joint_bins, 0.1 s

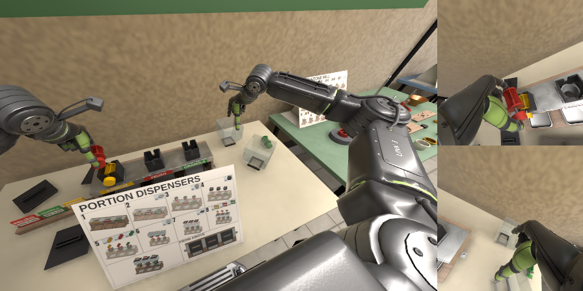R joints 93 57 -85 96 73 -70 50, 561 -278 249, -7 12 -99, 99 -10 -8, 67, tips 15 -9 124, 15 102 125, 6 44 75, -10 40 66, -21 40 59. L joints 85 47 -68 108 61 -98 68, 516 216 279, -8 -2 -100, -96 -27 8, 54, tips 15 0 125, 15 -94 125, 6 -44 63, -10 -42 56, -22 -42 51. Torso joints 404. Base. Head -21 45. Camera 99 -30 616, 66 -26 -71, -37 -93 0

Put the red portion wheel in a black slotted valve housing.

125 133 129 121 129 131 116 176 128 128 128 128 128 128 128 128 128 128 128 128 128 128 128 128 116 127 125 126 128 128 104 128 128 128 128 128 128 128 128 128 128 128 128 128 128 128 128 128 128 128 128 128
